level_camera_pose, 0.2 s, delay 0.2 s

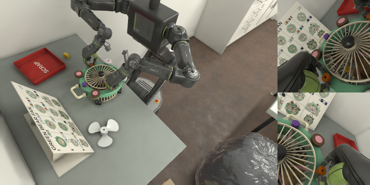R -204 828 828, 0 100 1, -90 1 -44, 10, tips 15 28 124, 15 64 126, 6 43 74, -10 40 66, -22 39 60. L -52 826 656, 0 100 0, 95 0 32, 11, tips 14 -29 124, 15 -67 125, 6 -43 74, -10 -40 66, -22 -39 60. Base. Camera 962, 9 79 60, 99 -12 0
R449707457500600501410501456010t500500500i500500500m500500500r500500500l500500500 L487706414500600500595500532011t500500500i500500500m500500500r500500500l500500500 B500500500

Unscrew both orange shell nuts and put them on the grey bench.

R449707457500600501427501431000t501509498i502489497m500500497r500500497l501501498 L487706414499600500581500559000t501491498i501507499m500500497r500500496l501499496
